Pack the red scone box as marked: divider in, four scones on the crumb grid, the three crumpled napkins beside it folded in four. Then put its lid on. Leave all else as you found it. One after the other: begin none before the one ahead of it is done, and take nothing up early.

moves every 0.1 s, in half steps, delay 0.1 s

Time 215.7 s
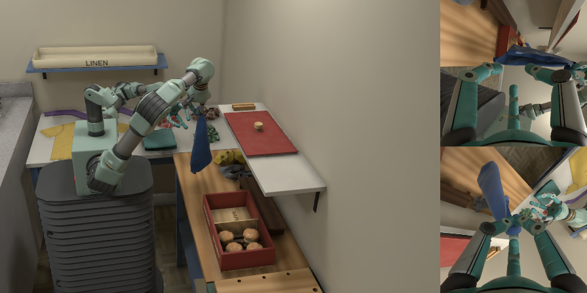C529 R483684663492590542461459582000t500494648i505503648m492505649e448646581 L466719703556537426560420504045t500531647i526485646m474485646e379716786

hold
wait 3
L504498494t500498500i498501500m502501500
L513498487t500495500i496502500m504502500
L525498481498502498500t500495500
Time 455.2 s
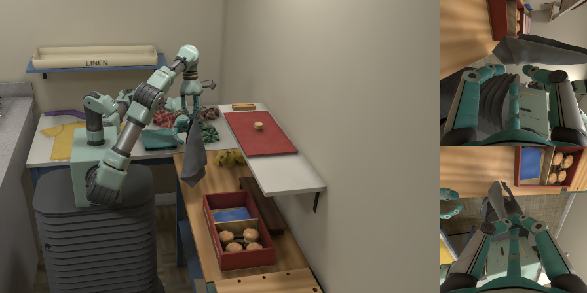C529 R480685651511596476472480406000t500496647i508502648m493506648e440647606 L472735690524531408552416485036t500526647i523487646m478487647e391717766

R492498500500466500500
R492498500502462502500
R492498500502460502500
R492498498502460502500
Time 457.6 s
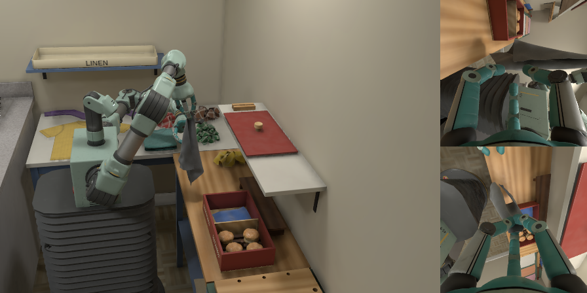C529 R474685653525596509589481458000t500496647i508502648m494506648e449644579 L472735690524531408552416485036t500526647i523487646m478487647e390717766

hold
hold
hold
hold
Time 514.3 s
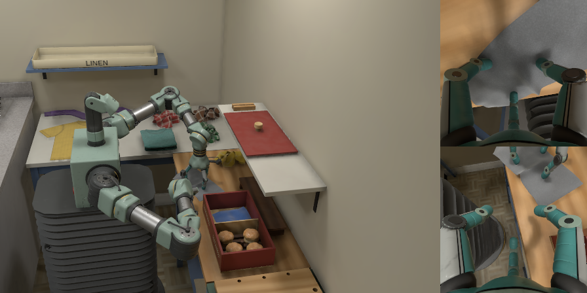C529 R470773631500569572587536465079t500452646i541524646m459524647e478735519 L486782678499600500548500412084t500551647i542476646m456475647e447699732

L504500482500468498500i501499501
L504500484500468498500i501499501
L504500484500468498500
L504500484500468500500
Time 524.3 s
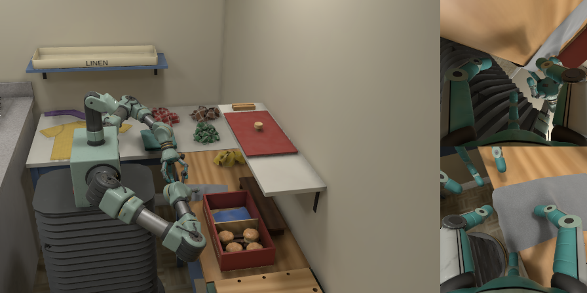C529 R472784653514561578580540455078t500453646i541524646m459524647e481756539 L458782681529569434593464504085t500551647i544475647m456475647e390727766

R485494494498496500500t500512500i490494500m503498500
R487492493496494499500t500512500i490494500m497502500
R489492493496494501500t500502500i498499500m503499500
R489492493496492501500t500505498i492496497m513493497
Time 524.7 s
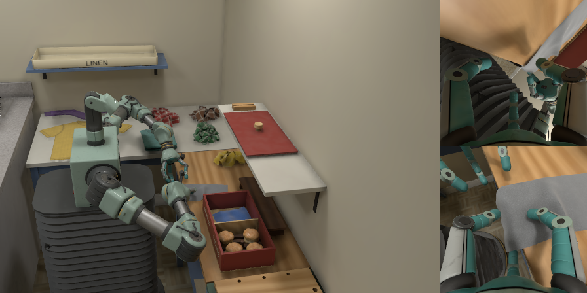C529 R469784652512562578581539457053t500470647i527516647m464520647e482755539 L458782681529569434593464504085t500551647i544475647m456475647e390727766

R491490494496492501500t500512495i484491493m524486493
R491490494494492499500t500504500i497498500m504498500
R491490494494492499500t500501502i500500503m501500502 L498498498
R491490494494492501500t500497502i502501502m499501502
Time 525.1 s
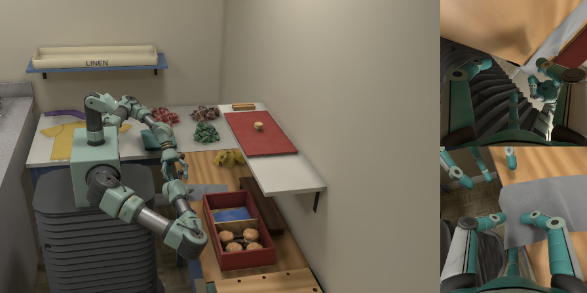C529 R468783651509564577583538459027t500478644i517510643m480511643e483753539 L458782681529569434593464504085t500551647i544475647m456475647e390727766

R491490494496492501500t500509497i488493495m514492495
R494490492496494501500t500501500i498499500m502499500
R494490492496494501500t500507498i492495497m507496497
R494490492494492501500t500495502i508504503m494503503
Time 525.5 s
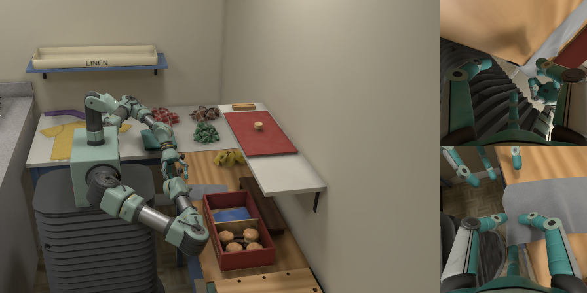C529 R466781650505566575585537462023t500479645i515509644m483510644e484749540 L458782681529569434593464504085t500551647i544475647m456475647e390727766

R493488494494492501500e512468503
R495486497496492501500
R496484499496494501500
R496488499
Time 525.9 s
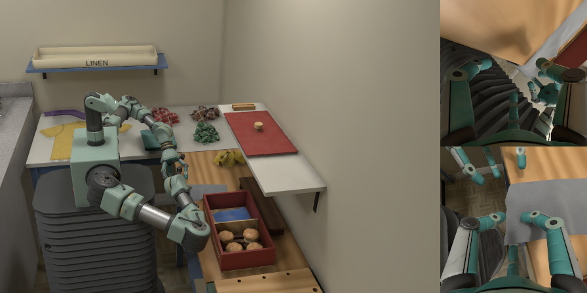C529 R466780650501569573586536464033t500475646i521512646m479512646e486744540 L458782681529569434593464504085t500551647i544475647m456475647e390727766

hold
R497496497500498500500
R498498498
hold
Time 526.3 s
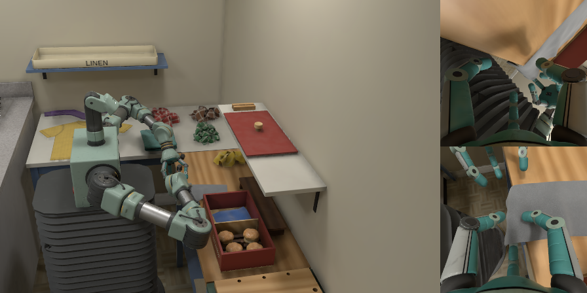C529 R465779650500569572587536465034t500475646i522512646m479512646e487743541 L458782681529569434593464504085t500551647i544475647m456475647e390727766

hold
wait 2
R499500496t500501500i500500501m501500500
R497502493t500504500i497498500m504498500
R498504491i496498500
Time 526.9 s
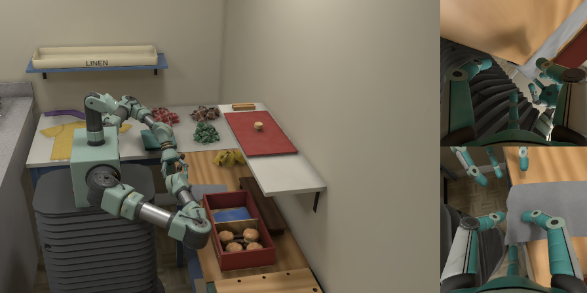C529 R465779650500569572587536466034t500475646i522512646m479512646e487743540 L458782681529569434593464504085t500551647i544475647m456475647e390727766

R498504491t500504500i496498500m504498500
Rt500504500i496498500m504498500
R497502493t500504500i496498500m504498500
R497502493t500504500i496498500m504498500
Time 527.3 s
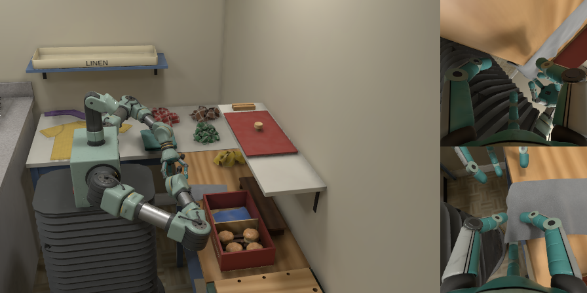C529 R465780648500569572587536466023t500481646i517510646m483510646e486744539 L458782681529569434593464504085t500551647i544475647m456475647e390727766

R498504491t500504500i496498500m504497500
R498504491t500504500i496498500m504497500
R498504491t500504500i496498500m504497500
R499504494t500504500i496498500m504498500
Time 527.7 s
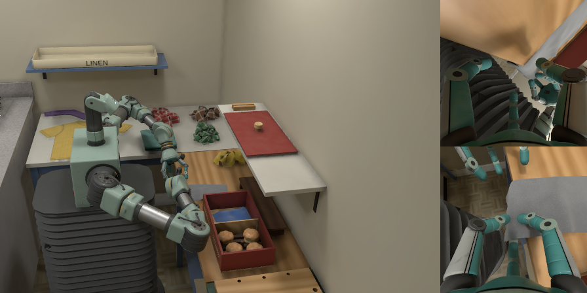C529 R465781647500569572587536466012t500486646i513508647m488507647e485744538 L458782681529569434593464504085t500551647i544475647m456475647e390727766

R499502494t500504500i496497500m505498500
Rt500504500i496497500m505498500
Rt500504501i495497500m505497500
R497498497t500505500i494497499m506496499
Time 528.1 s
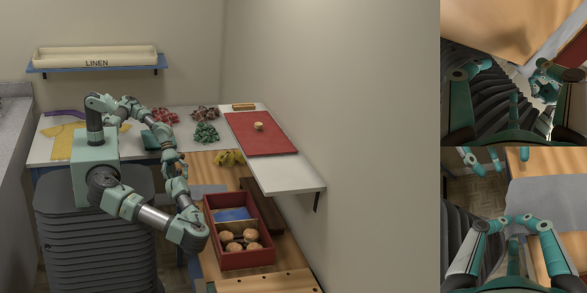C529 R465782647500569572587536466006t500490647i510505647m491505647e485745537 L458782681529569434593464504085t500551647i544475647m456475647e390727766

Rt500506500i493497499m507496499
Rt500508499i492497499m503498498
Rt500508498i492497498
Rt500508496i491496495m512492494
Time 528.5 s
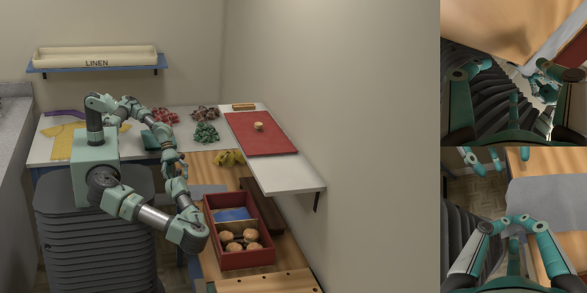C529 R465782647500569572587536466002t500492649i508503649m491507650e485745537 L458782681529569434593464504085t500551647i544475647m456475647e390727766

Rt500515491i482490487m523485486
Rt500522486i473485478m532480477
Rt500525484i470484475m534479473
hold
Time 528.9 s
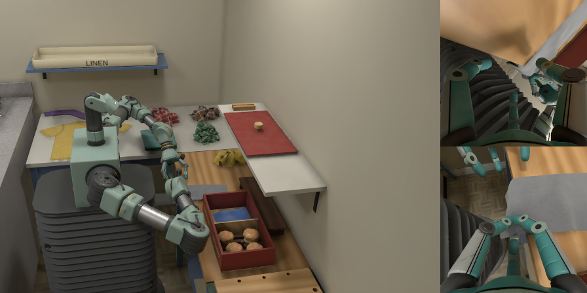C529 R465782647500569572587536466000t500494648i507502648m491506650e485745537 L458782681529569434593464504085t500551647i544475647m456475647e390727766

Rt500524484
Lt500498500i498501500m502501500
L501498496t500496499i495503499m505503499
L505498495497500497500t500499500i499501500m501501500
L510498490495500497500t500495499i494504499m506504499
L515500489491498496500t500500501i501499500m499500500
L516502483489498495500
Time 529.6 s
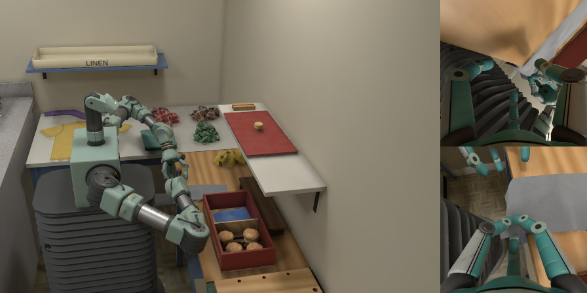C529 R465782646500569572587536466000t500494648i507502648m491506650e485745537 L459782680530568433593463504078t500548646i541477647m459477647e390727766

L519502482487498493500t500502500
L517502477489498493500
L516504475489498495500
L514504473491498496500
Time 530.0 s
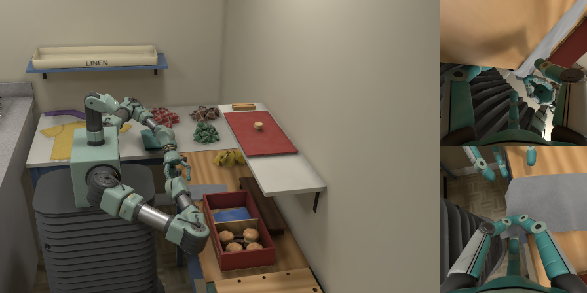C529 R465782647500569572587536466000t500494648i507502648m491506650e485745537 L463783677533562428592461508080t500548646i541476646m459476647e394730765

L513504472493500496500
L511502472495500497500
L507500471
L505498468e532502493
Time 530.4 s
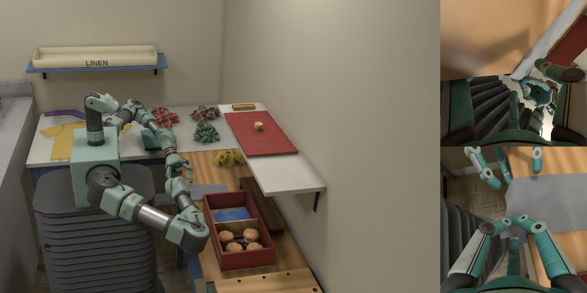C529 R465782646500569572587536466000t500494648i507502648m491506650e485745537 L465784673534558426591459510080t500548646i541476646m459476647e397732764

L503496468e535498492
L505496468
L505498468
L505496470
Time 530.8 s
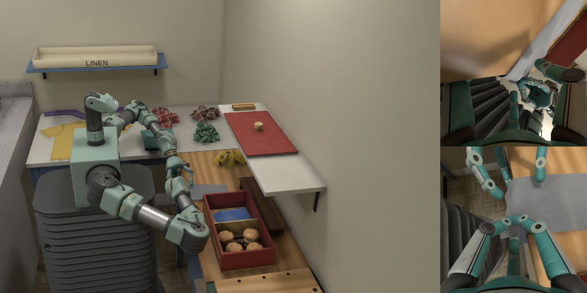C529 R465782646500569572587536466000t500494648i507502648m491506650e485745537 L466784668534557426591459510080t500548646i541476646m459476647e402732763

L502496474
L501496480
L500498484
hold
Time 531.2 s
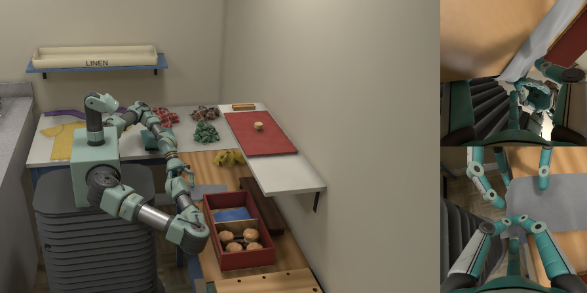C529 R465782646500569572587536466000t500494648i507502648m491507650e485745537 L467784663534557426591459510080t500548646i541476646m459476647e406733762

L499498494
hold
hold
hold
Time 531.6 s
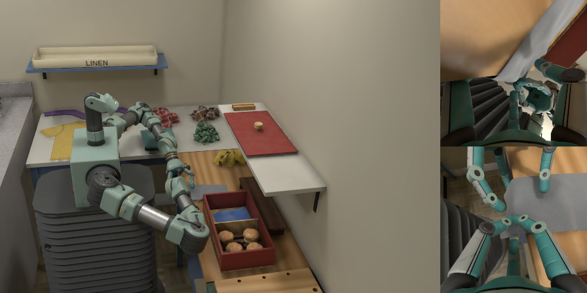C529 R465782646500569572587536466000t500494648i507502648m491507650e485745537 L467784662534557426591459511080t500548646i541476646m459476647e407733761

L495498497t500493500i494503500m506503500
L492496498t500488500i490506500m511506500
L490494498502500500500t500488500i490506500
L490494498504500501500t500488500i490506500m511506500
L490492498506500501500t500488500i490506500m511506500
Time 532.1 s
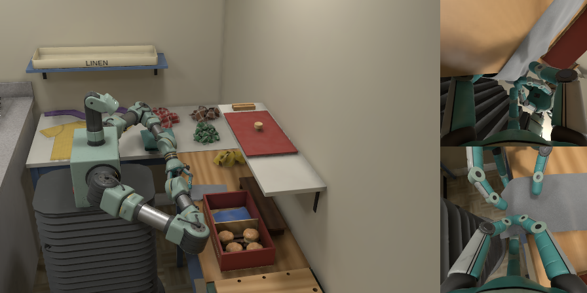C529 R465782646500569572587536466000t500494648i507502648m491507650e485745537 L466783662534558426591459510055t500535646i531482647m469482647e406733762

L490492498506500501500t500498500i498501500m502501500
L492492498505500503500t500494498i491505497m509505497
L494492499505502503500t500497500i497502500m503502500
L494492499505502503500i497502500
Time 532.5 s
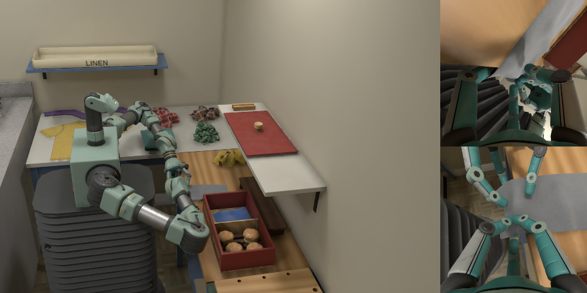C529 R465782646500569572587536466000t500494648i507502648m491507650e485745537 L465782662533561428591460509037t500527645i523486645m478487645e407732762

L492490500507502504500t500500501m501500500
L492492500t500491497i488507495m513507495
L492490500508500502500t500499500i499501500m501500500
L492492498506500501500t500495498i494503498m506504498
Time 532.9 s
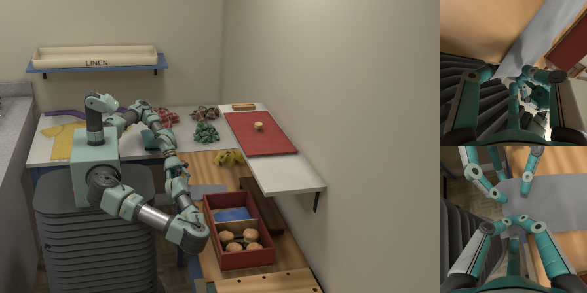C529 R465782646500569572587536466000t500494648i507502648m491507650e485745537 L464781663532564430592462507024t500522645i517490644m484490644e407730762

L494490501508500502500t500504502i505497503m494497503
L494490499505502503500
L494488499507502504500m495497502
L495488497
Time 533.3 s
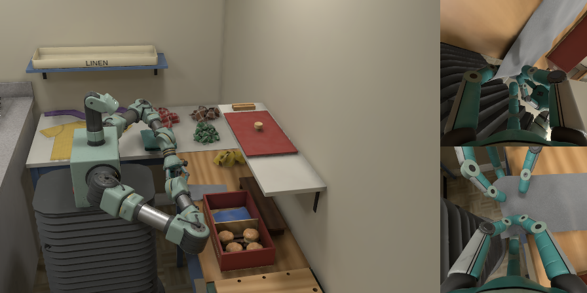C529 R465782646500569572587536466000t500494648i507502648m491507650e485745537 L463780663531567432593463505032t500525646i521488646m480488647e408729761

L497488497506500501500
L498490498504500501500
hold
hold
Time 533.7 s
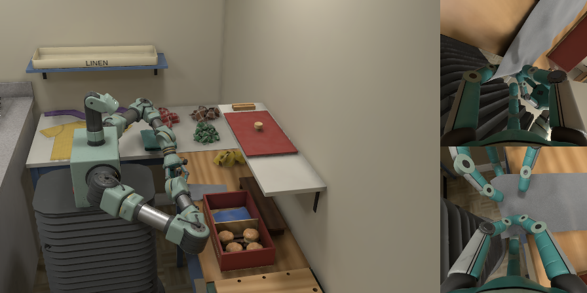C529 R465782646500569572587536466000t500494648i507502648m491507650e485745537 L463779663530569434593464504035t500525647i522487647m478487647e409728761

hold
L496500501t500495500i496502500m504502500
L495502503i495503500m505503500
L495504505t500495500
L495504503t500495500i495503500m505503500
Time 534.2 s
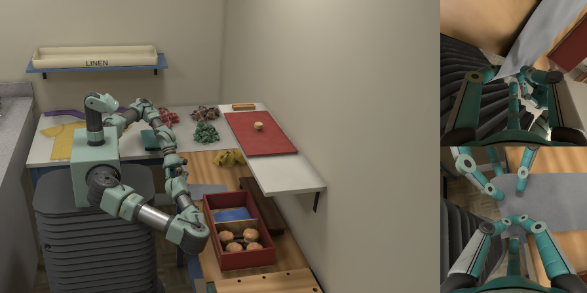C529 R465782646500569572587536466000t500494648i507502648m491507650e485745537 L462779664529569434593464504026t500521647i518489647m482490647e409728761

L497504503t500495500i495503500m505503500
L495502503t500495500i495503500m505503500
L497502503t500495500i495503500m505503500
L495502503t500495500i495503500m505503500
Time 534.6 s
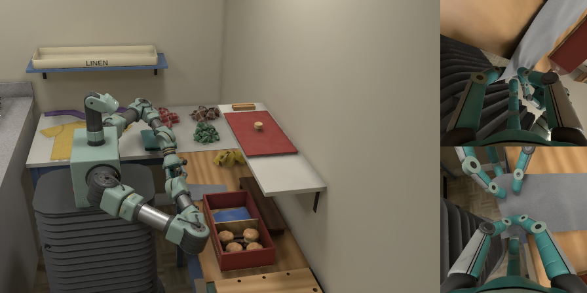C529 R465782646500569572587536466000t500494648i507502648m491507650e485745537 L462780664529569434593464504015t500515647i514492647m487492647e408728762

L495504503t500495500i495503500m505503500
L495504503t500495500i495503500m505503500
L495502503t500495499i494503499m506503499
L497502503t500495500i494503499m506503499
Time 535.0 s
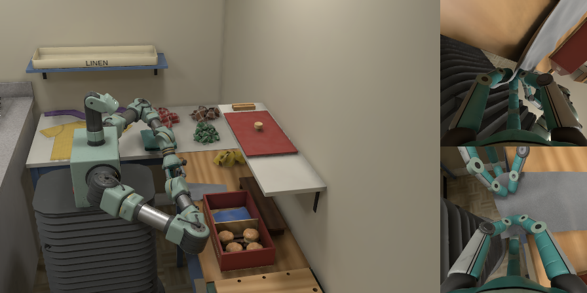C529 R465782646500569572587536466000t500494648i507502648m491506650e485745537 L461781665529569434593464504003t500509647i509495648m492496648e406728762

Lt500494500i493504499m507504499
Li497502498m508504498
Lt500492499m504502498
Lt500488494i484509491m515508491
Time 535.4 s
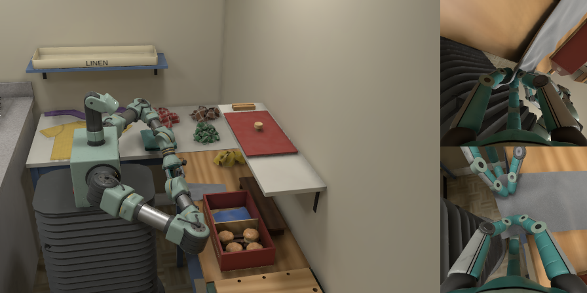C529 R465782647500569572587536466000t500494648i507502648m491507650e485745537 L461782666529569434593464504001t500507649i509495649m493497649e406728762

R498498498 Lt500481488i474515482m524513482
Lt500476483i466520474m532518474
hold
hold
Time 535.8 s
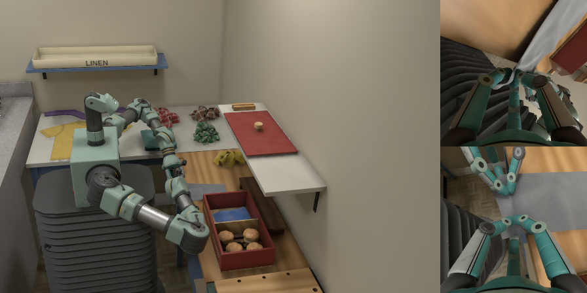C529 R465782647500569572587536466000t500494648i507502648m491507650e485745537 L461782666529569434593464504000t500507648i509495649m493498648e406728762

Lm531516475
hold
R504494499500502500500 L502492498500500502500
R510488500500504502500 L510486500500498502500e511484498
R520478503499506506500 L520478503499496504500e515484495
R528470504500508508500 L528472504499494506500e517480496
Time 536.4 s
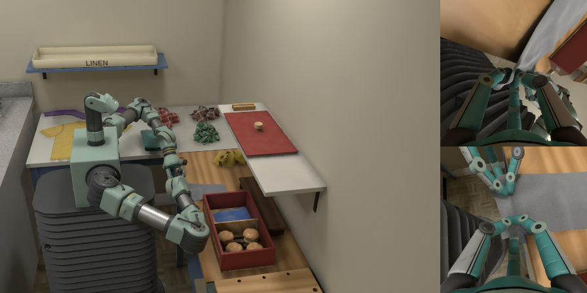C529 R467780647500570572586537464000t500494648i507502648m491507650e485744537 L463780666529569434594465504000t500507648i509495649m493498648e407727762

R536462506499510512500 L536464506496492509500
R537458507501512515500 L539456507495490511500
R539454507500516518500 L541452507495488513500
R540452505501518521500 L539450507493486515500
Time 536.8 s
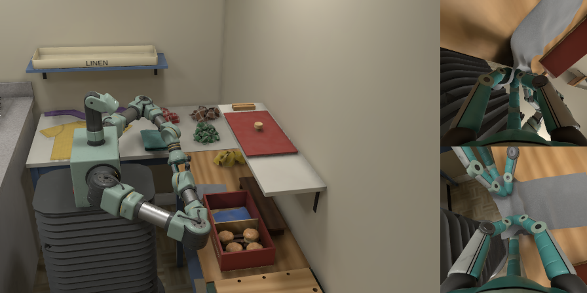C529 R473774648499570572580544458000t500494648i507502648m491507650e486739537 L470774667528569434595471510000t500507648i509495649m493498648e410723761

R538452505501520523500 L538452505493484515500
R538452505502522525500 L536454504490484516500
R534454504502522525500 L534454504490484516500
R533454501502522525500 L532454503490484516500
